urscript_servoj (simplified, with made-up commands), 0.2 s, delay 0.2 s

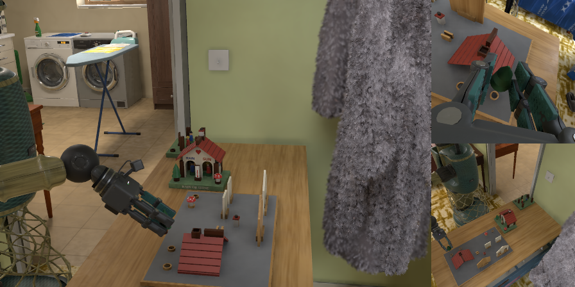R joints 147 89 40 113 69 50 30, 745 -589 938, 78 -1 -63, 1 -100 2, 30. Torso joints 474. Camera 900 -1571 1469, -3 94 -33, 100 2 -2
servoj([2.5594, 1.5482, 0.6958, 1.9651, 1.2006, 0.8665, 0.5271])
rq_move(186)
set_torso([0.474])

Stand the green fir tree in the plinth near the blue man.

servoj([2.6174, 1.3883, 0.6883, 2.0559, 1.1772, 1.0147, 0.7573])
rq_move(199)
